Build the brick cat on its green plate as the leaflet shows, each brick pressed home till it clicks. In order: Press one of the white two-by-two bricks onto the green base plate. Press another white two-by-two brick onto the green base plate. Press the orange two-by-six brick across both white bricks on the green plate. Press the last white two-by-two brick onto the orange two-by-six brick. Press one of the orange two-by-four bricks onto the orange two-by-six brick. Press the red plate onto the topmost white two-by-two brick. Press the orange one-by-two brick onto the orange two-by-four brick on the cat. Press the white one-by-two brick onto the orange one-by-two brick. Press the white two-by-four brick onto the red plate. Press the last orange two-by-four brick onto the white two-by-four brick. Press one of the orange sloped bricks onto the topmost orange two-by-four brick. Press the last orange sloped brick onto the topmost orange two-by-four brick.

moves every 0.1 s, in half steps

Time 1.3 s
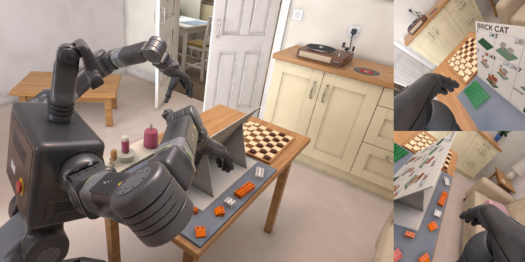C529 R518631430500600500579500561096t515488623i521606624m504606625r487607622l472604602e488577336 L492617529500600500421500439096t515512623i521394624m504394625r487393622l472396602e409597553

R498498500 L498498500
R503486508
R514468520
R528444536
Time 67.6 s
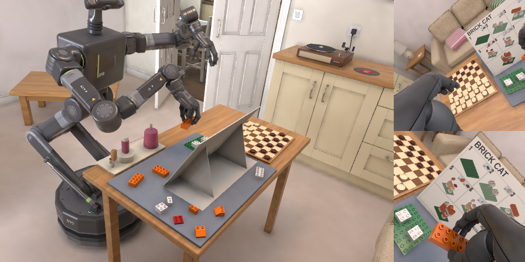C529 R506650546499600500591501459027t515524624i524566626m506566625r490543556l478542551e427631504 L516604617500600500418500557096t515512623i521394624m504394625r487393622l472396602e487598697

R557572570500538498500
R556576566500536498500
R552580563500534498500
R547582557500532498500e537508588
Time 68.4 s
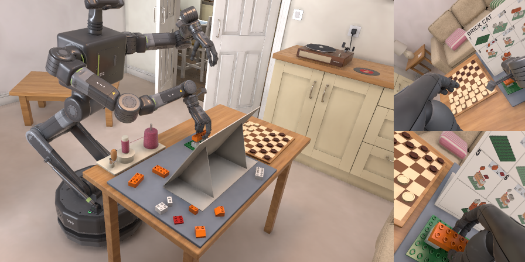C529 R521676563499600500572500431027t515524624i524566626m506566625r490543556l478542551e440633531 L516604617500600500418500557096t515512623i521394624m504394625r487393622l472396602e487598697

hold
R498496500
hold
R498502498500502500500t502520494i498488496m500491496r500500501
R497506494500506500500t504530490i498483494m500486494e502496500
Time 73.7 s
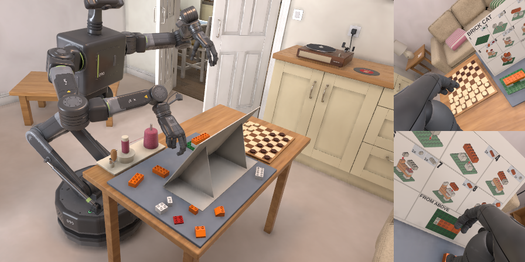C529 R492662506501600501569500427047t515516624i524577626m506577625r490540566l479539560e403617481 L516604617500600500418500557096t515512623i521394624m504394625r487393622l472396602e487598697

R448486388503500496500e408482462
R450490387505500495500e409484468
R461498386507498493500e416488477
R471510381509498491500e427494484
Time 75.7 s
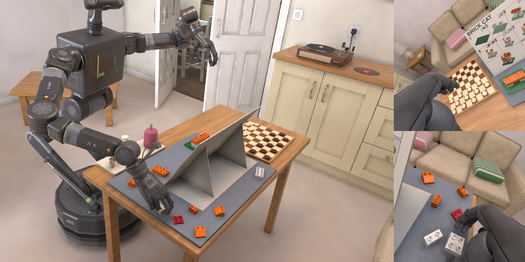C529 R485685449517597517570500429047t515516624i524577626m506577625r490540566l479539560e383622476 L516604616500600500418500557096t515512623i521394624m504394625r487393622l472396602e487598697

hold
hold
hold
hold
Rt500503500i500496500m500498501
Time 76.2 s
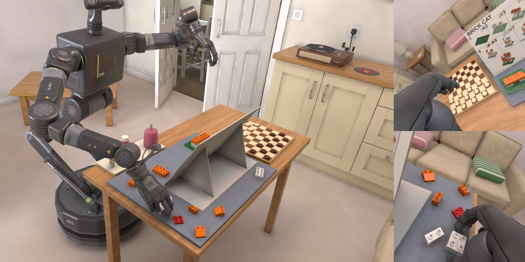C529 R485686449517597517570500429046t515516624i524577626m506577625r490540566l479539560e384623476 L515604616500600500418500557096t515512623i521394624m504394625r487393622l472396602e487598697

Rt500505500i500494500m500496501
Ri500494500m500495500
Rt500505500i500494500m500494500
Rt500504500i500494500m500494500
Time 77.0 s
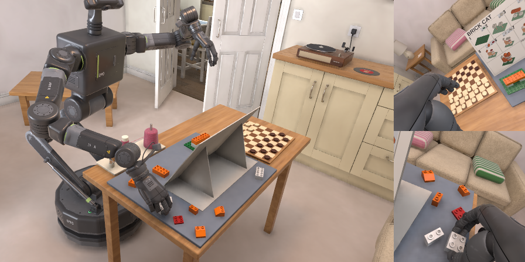C529 R485686449517597517570500429029t515522625i524566626m506566626r490540566l479539560e384623476 L515604616500600500418500557096t515512623i521394624m504394625r487393622l472396602e487598697

Rt501508498i499496498m500498498r500500499l500500499
Rt500514497i499494498m500498498r500500497l500500497
Rt501515497i499493498m500496498l501500497
R498494502r500500497
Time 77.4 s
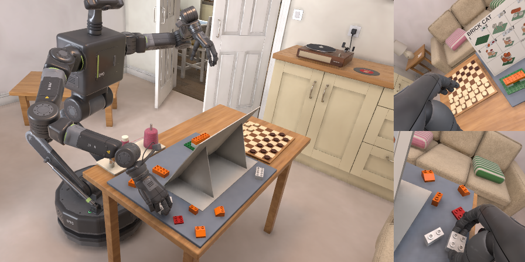C529 R485686449517597517570500429028t514524624i524565626m506567625r490540563l479539557e384623476 L515604616500600500418500557096t515512623i521394624m504394625r487393622l472396602e487598697

R494472511t502512497r500500497l501501498
R491448525m500495499l501500498
R481430550r500500497l500500498
R474426575t501512498r500500497l500500498
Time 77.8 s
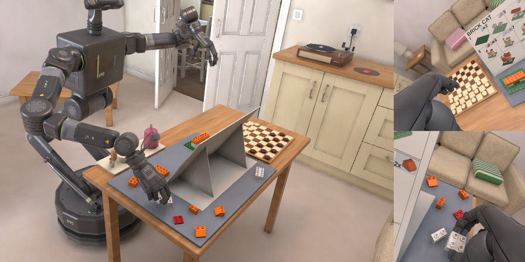C529 R482676456517597517570500429028t515524624i524566626m506566625r490540560l479540555e379620475 L515604616500600500418500557096t515512623i521394624m504394625r487393622l472396602e487598697

R471432595e461470489
R478442606r500501497l500501498
R493456612
R511466616
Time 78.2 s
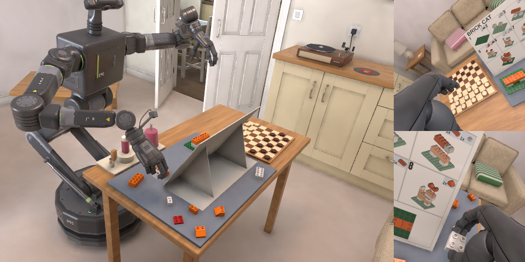C529 R479666476517597517570500429028t515524624i524565626m506566625r490541557l478541553e374616473 L515604616500600500418500557096t515512623i521394624m504394625r487393622l472396602e487598697

R525476618r500501499l500501498
R533480617
R539482614e577512516
R545486615r499501499e586512523
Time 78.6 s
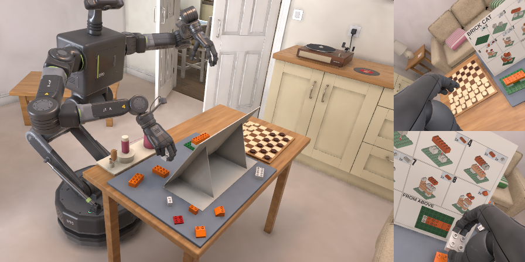C529 R486663498517597517570500429028t515524624i524565626m506566625r490541557l478542551e385619475 L516604616500600500418500557096t515512623i521394624m504394625r487393622l472396602e487598697

R548488611e591514530
R550494611e596518537
R552494610500498500500e599516545
R554494608e598514553
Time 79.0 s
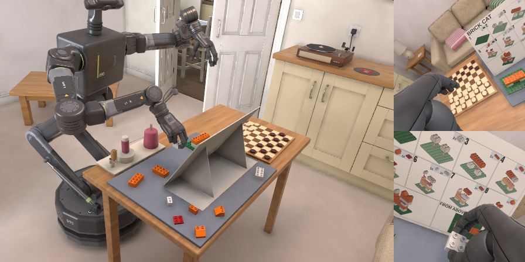C529 R495662517517597517571500429028t515524624i524565626m506566625r490542556l478542551e403621482 L516604617500600500418500557096t515512623i521394624m504394625r487393622l472396602e487598697

R554494610e595512561
R552496608e592510567
R552498610e589508572
R552504608e583506577
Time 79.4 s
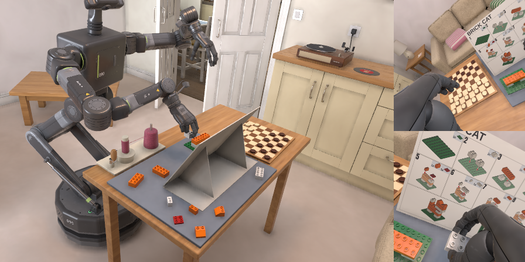C529 R507661542517597517571500430028t515524624i524565626m506566625r490542556l478542551e421623495 L516604617500600500418500557096t515512623i521394624m504394625r487393622l472396602e487598697

R547518601500498500500
R541532588
R525546558500498498500
R510548528500498498500
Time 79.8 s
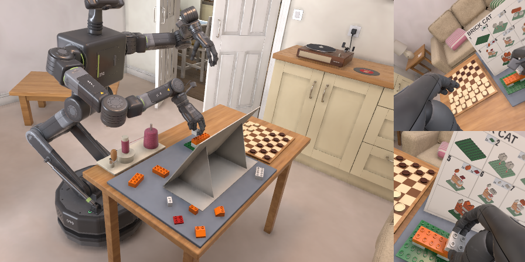C529 R514668557516597517572500430028t515524624i524565626m506566625r490542556l478542551e432627509 L516604617500600500418500557096t515512623i521394624m504394625r487393622l472396602e487598697

R499532506
hold
hold
hold
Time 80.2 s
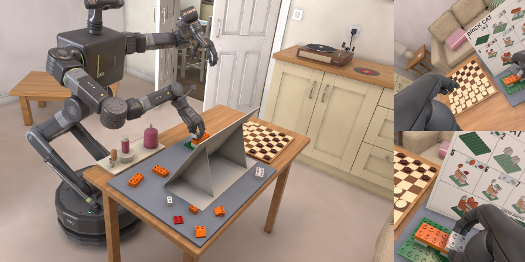C529 R514672557517597517572500431028t515524624i524565626m506566625r490542556l478542551e432629510 L516604617500600500418500557096t515512623i521394624m504394625r487393622l472396602e487598697

hold
hold
R499496496
hold
hold
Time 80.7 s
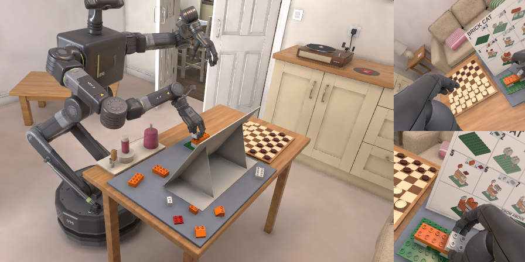C529 R515671557517597517572500431028t515524624i524565626m506566625r490542556l478542551e432629510 L516604617500600500418500557096t515512623i521394624m504394625r487393622l472396602e487598697

hold
R498502498500504500500t501516496i499492498m499494497r500501500
R501508496500506500500t502525493i499487497m499489496r500501501l500500501
R501512496t503530489i498485495m499487494
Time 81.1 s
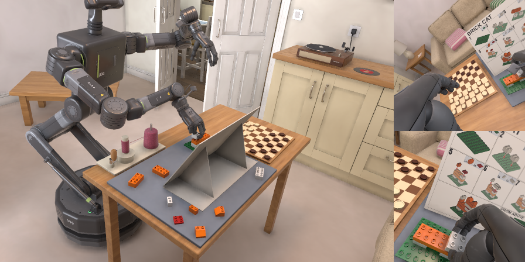C529 R515672556517597517570500429027t514524624i524565626m506566625r490543556l478542551e432629510 L516604617500600500418500557096t515512623i521394624m504394625r487393622l472396602e487598697

R500512498i498484495m500487495
Rt504531490m500486495r500500499l501500500
Ri498483495
hold
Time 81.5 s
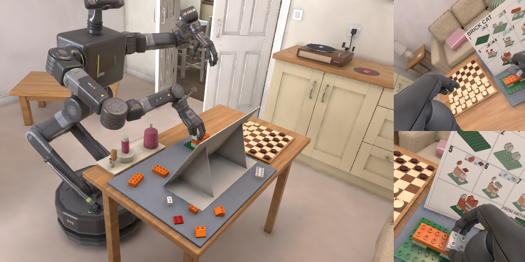C529 R515674556517597517570500429026t514525624i525565626m506566625r490543556l478542551e432630510 L516604617500600500418500557096t515512623i521394624m504394625r487393622l472396602e487598697

hold
hold
R496500501500506500500
R496500503500510500500e507498507
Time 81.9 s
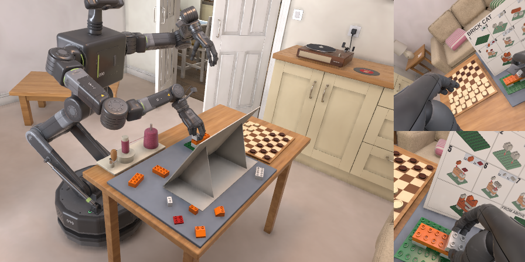C529 R515674557517597516569500427026t514525624i525565626m506566625r490543556l478542551e432630511 L516604617500600500418500557096t515512623i521394624m504394625r487393622l472396602e487598697

R496500503
hold
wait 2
R498506498
R498514500
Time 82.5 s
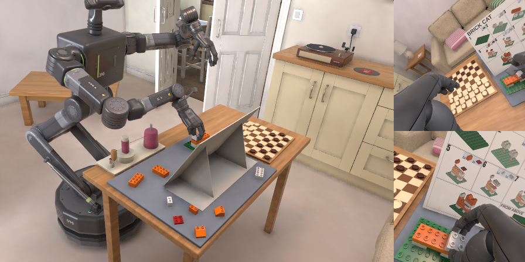C529 R515674557518597516567500426026t514525624i525565626m506566625r490543556l478542551e433630511 L516604617500600500418500557096t515512623i521394624m504394625r487393622l472396602e487598697

R498520500
R498524500
Rt505531489
hold
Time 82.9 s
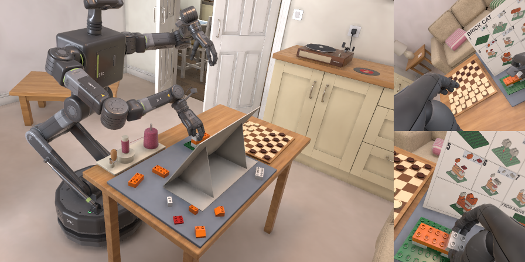C529 R515675557518597516567499426026t514525624i525565626m506566625r490543556l478542551e432631512 L515604617500600500418500557096t515512623i521394624m504394625r487393622l472396602e487598697

R498512500t504530489i496483494m499486494
R498506500
hold
R496506499
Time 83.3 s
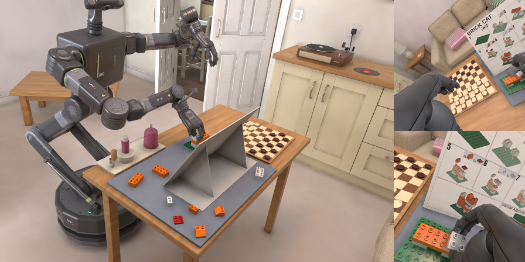C529 R515675557518597516567500426026t513525624i524564626m506566625r490543556l478542551e433631512 L516604617500600500418500557096t515512623i521394624m504394625r487393622l472396602e487598697

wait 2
R496502499t503523493i499488496m500489496
R496500499t501508499i500496499m500496499
R496498499t500499500i500501500m500501500
Rt500499500i499501500
R498496500t500499500i499502500m500502500
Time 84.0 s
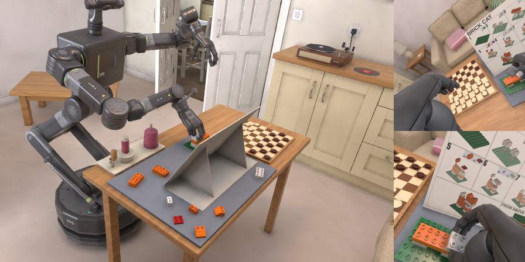C529 R515675557518597516567500426030t514523624i524567626m506568625r490543556l478542551e433631511 L516604617500600500418500557096t515512623i521394624m504394625r487393622l472396602e487598697

R498494500t500498500i499502500m500502500
R498488498t500495500i500507500m500505500r500499501l500499501
R498480498t501492500i500511500m500509500r500498504l500498504 L494496499
R497466496500492500500t501495500i500508499m500507500r500499504l500499503 L481486506
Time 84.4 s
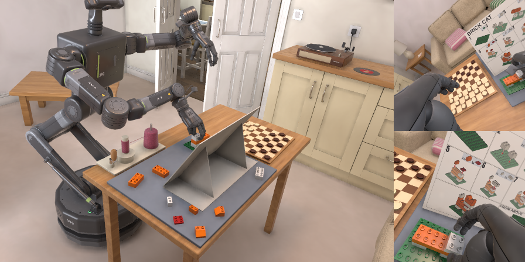C529 R515673557518597516567500426044t514517624i523575626m506575625r490541559l478540553e433630511 L515604617500600500418500557096t515512623i521394624m504394625r487393622l472396602e487598697

R497454496500484500500r500499507l501498503e498472482 L464472513
R495452491498474502500t501500500l501499504e493466473 L445456523
R493460493496464503500r500499505l501499504e490470470 L432446525
R493472489496460503500r500500502l500500503e486478468 L428442527e488460515
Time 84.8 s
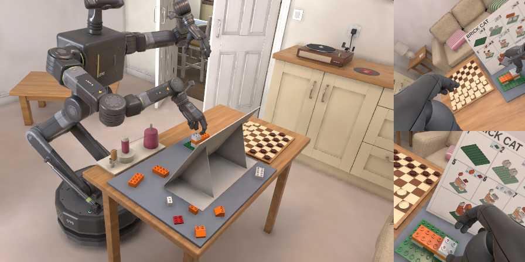C529 R514665556513598517580500441047t515516624i523577625m506577625r490540565l479539558e431625507 L505596621501600500418501557096t515512623i521394624m504394625r487393622l472396602e486594699

R495478489496460503500r500500502 L430444523e482448518
R495482489496460501500r500500501l500500501 L441454516e481452520
R493486489496458501500 L456466510e489468509
R490490487496460501500 L475482505e496486501
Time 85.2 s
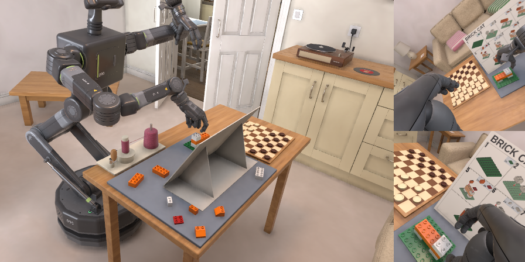C529 R513662553506598516594500465047t515516624i523577625m506577625r490540566l478539559e428621501 L495588625501600500418501557096t515512623i521394624m504394625r487393622l472396602e483586702

R490488483496460501500
R485488478496460501500
R481488473496458501500
R476488467496458499500
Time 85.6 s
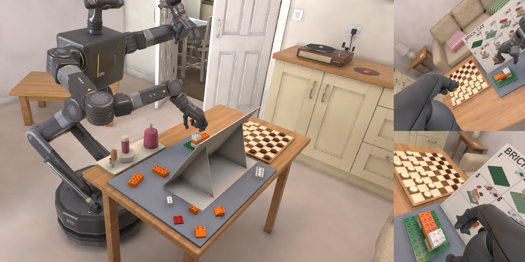C529 R510660549501599514600500492047t515516624i523577625m506577625r490540566l478539559e424618495 L494587625500600500418500557096t515512623i521394624m504394625r487393622l472396602e483585702

R471488458494460499500
R463490447494460499500
R456490436494460499500
R446492422496458499500
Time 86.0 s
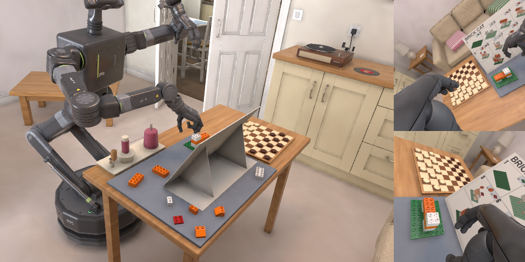C529 R503658538498599510598500519047t515516624i523577625m506577625r490540566l478539559e415616488 L494587625500600500418500557096t515512623i521394624m504394625r487393622l472396602e483585702

R439494413496458499500
R436500407494460499500e425490458
R436508407494460497500e428494464
R441518414494460497500e435502473
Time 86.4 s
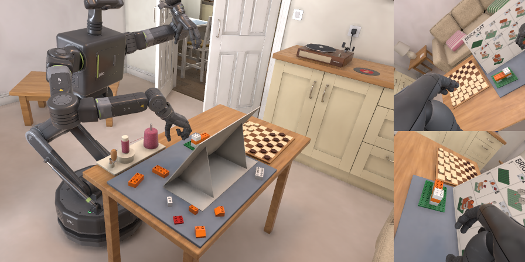C529 R491659520497600506590500544047t515516624i523577625m506577625r490540566l478539559e400615479 L494587624500600500418500557096t515512623i521394624m504394625r487393622l472396602e483585702

R444530420496458497500e444510483
R449542429496458497500
R454552437494458497500
R464558451494458497500
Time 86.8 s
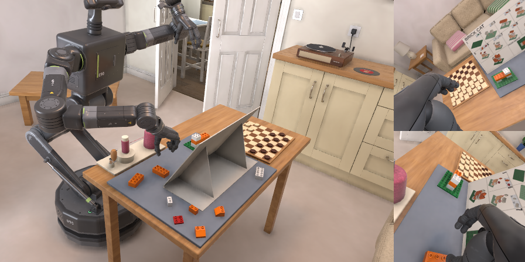C529 R481668507498600502574500567047t515516624i523577625m506577625r490540566l478539559e390618477 L494587624500600500418500557096t515512623i521394624m504394625r487393622l472396602e483585702

R473560462495460495500
R483550480497466496500
R491534491498476498500
R496516497
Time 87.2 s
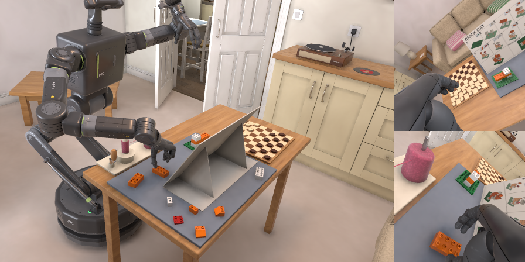C529 R478677502500600501559499581047t515516624i523577625m506577625r490540566l478539559e390622478 L494587624500600500418500557096t515512623i521394624m504394625r487393622l472396602e483585702

hold
R498498502498498500500
hold
hold
